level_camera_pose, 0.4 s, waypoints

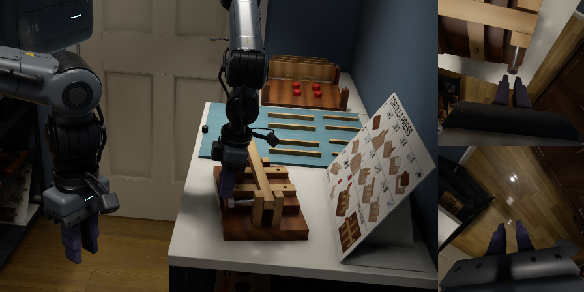R -194 555 713, 0 100 0, -58 0 -81, 24. L 49 638 1055, -12 99 -1, 10 0 -100, 14. Base. Camera 759, 2 45 89, 100 -5 0
R452639428500600500442500419024 L512659514488599499510500400014 B500500500

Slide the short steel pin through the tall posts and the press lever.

L513666514500600500510500400014
